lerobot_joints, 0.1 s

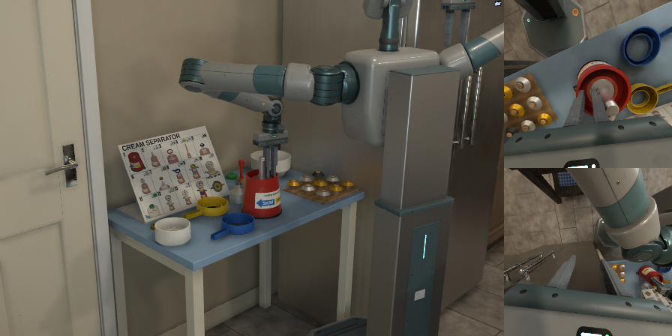R joints 51 135 2 131 154 -108 31, 132 -396 619, 0 0 -100, 0 100 0, 60. L joints 95 47 -124 136 -110 67 -87, 400 228 137, 0 1 -100, 0 100 1, 17. Torso joints 783. Base. Camera -1439 1388 883, 82 -48 -32, -51 -86 0
{"right_j1.pos": 50.9, "right_j2.pos": 134.7, "right_j3.pos": 2.5, "right_j4.pos": 130.8, "right_j5.pos": 154.3, "right_j6.pos": -108.2, "right_j7.pos": 30.9, "right_grip.pos": 47, "left_j1.pos": 95.4, "left_j2.pos": 46.6, "left_j3.pos": -124.4, "left_j4.pos": 136.5, "left_j5.pos": -110.5, "left_j6.pos": 67.2, "left_j7.pos": -87.1, "left_grip.pos": 13, "t1.pos": 783.5, "forward.pos": 0.0, "left.pos": 0.0, "turn_left.pos": 0.0}

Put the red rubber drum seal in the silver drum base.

{"right_j1.pos": 50.9, "right_j2.pos": 134.7, "right_j3.pos": 2.5, "right_j4.pos": 130.8, "right_j5.pos": 154.3, "right_j6.pos": -108.2, "right_j7.pos": 30.9, "right_grip.pos": 47, "left_j1.pos": 95.3, "left_j2.pos": 46.4, "left_j3.pos": -124.3, "left_j4.pos": 136.5, "left_j5.pos": -110.4, "left_j6.pos": 67.3, "left_j7.pos": -86.9, "left_grip.pos": 17, "t1.pos": 783.5, "forward.pos": 0.0, "left.pos": -0.1, "turn_left.pos": 0.0}
